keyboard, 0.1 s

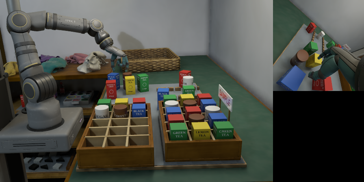R -87 298 1238, 0 100 0, 91 0 -41, 33, tips 13 8 104, 12 71 105, 5 36 62. Base. Camera 415, -1 31 95, 100 4 0

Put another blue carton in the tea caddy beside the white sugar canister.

> a6 f3 w7
